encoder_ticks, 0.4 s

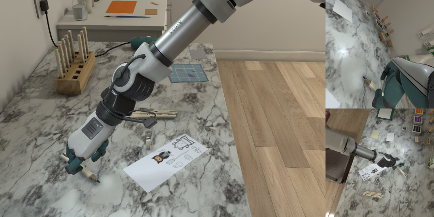R joints 14 60 18 78 -137 -11 73, 1056 -85 30, 27 -21 -94, 63 78 0, 16, tips 17 25 106, 17 69 107, 6 44 74, -10 40 66. Camera 858 467 575, 3 -83 -56, -100 -3 0
2205,2729,2252,2939,485,1922,2877,16,17,25,106,17,69,107,6,44,74,-10,40,66

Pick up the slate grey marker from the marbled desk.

2210,2759,2260,2917,487,1922,2856,16,17,25,106,17,69,107,6,44,75,-10,40,66
